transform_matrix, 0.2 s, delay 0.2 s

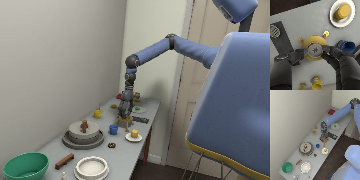R 646 -152 95, 0 1 -100, 2 100 1, 42, tips 0 -33 177, 15 31 177, -15 32 178. Base. Camera 27 869 579, 47 -84 -25, -85 -51 11
matrix: -1.000 0.022 -0.002 0.646 0.022 1.000 0.008 -0.152 0.002 0.008 -1.000 0.095; gripper: 0.042; thumb: 0.000 -0.033 0.177; index: 0.015 0.031 0.177; middle: -0.015 0.032 0.178
base: 0.000 0.000 0.000

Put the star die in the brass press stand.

matrix: -1.000 0.008 -0.002 0.646 0.008 1.000 0.003 -0.153 0.002 0.003 -1.000 0.093; gripper: 0.051; thumb: 0.000 -0.038 0.177; index: 0.015 0.036 0.177; middle: -0.015 0.037 0.178
